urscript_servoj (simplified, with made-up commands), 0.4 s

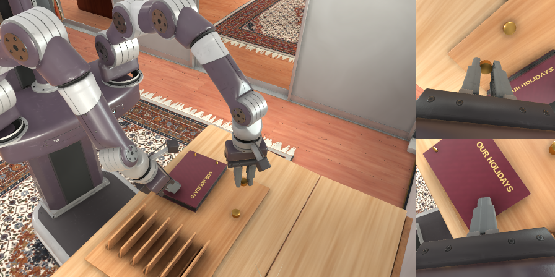R joints -19 33 22 102 81 30 43, 438 57 47, 9 56 -82, 99 -16 0, 0. L joints 0 43 17 68 0 49 143, 565 187 68, 3 0 -100, -61 -79 -2, 21. Torso joints 494. Base. Camera 922 -336 741, -52 56 -65, 73 69 1
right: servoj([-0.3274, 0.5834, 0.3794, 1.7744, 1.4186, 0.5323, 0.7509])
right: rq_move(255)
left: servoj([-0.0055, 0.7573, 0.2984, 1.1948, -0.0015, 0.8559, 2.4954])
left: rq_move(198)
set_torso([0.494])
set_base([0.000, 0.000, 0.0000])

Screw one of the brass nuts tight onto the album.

right: servoj([-0.3290, 0.5911, 0.3807, 1.7701, 1.4185, 0.5290, 0.7523])
right: rq_move(254)
left: servoj([0.0270, 0.4979, 0.4102, 1.4821, -0.0097, 0.7409, 2.7552])
left: rq_move(255)
